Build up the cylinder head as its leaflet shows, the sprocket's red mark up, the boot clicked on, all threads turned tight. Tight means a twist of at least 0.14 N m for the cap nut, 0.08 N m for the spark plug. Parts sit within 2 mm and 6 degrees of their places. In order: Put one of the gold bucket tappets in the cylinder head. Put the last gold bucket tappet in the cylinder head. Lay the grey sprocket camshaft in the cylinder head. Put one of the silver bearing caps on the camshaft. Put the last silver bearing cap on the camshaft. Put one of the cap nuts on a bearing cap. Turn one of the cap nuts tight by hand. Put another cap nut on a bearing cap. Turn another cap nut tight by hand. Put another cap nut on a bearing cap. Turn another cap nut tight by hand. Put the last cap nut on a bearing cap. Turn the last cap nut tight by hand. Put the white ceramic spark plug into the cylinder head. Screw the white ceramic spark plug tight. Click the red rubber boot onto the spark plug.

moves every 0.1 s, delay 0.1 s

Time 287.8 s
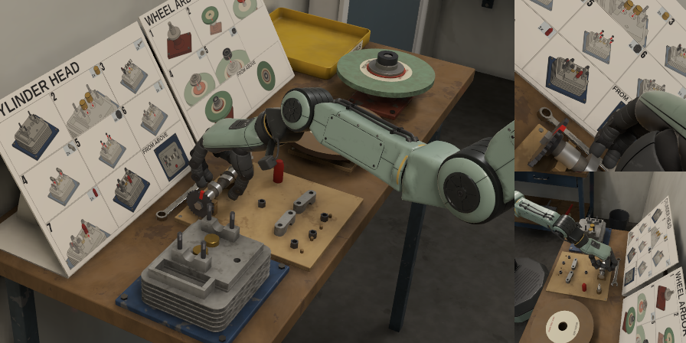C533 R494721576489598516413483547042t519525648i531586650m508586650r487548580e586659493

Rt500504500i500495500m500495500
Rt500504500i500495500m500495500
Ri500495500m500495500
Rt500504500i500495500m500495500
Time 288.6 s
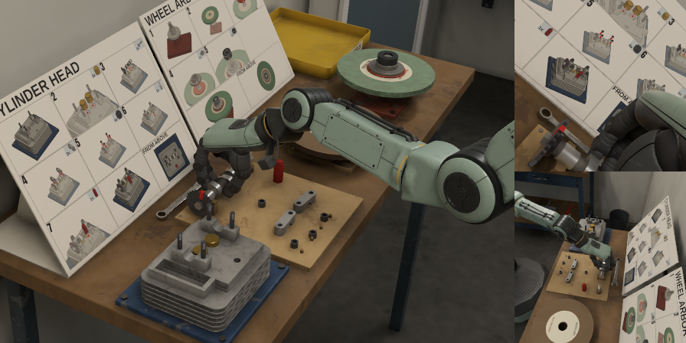C533 R494721576489598516413483547020t520535649i531574650m508574650r487548580e586659493

Rt500504500
Rt500507498i499494498m500494498r500500499
Rt501515495i499488497m500488496r500500496
Rt502523492i498484495m499485494
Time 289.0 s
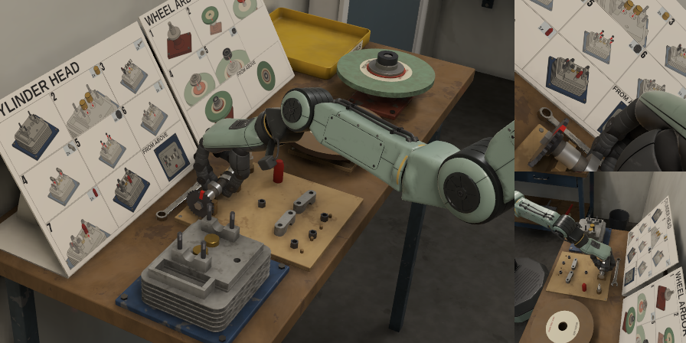C533 R494721575489598516413483547017t520539649i530574650m508575650r487548580e586659493

Rm499487494r500500496
Rt502524492i498486495m499487495r500500497
Rr500500497
Rr500501497
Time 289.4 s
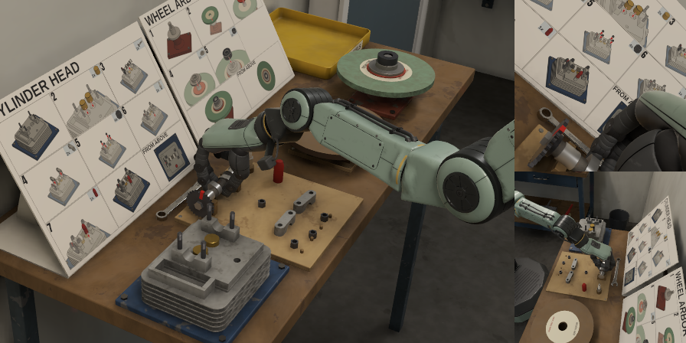C533 R494721576489598516413483547014t520539648i531572650m508572650r487549574e586659493

R501498500
R500490500m499487494r500501497
R500478500
R500463499499500499500r500501497
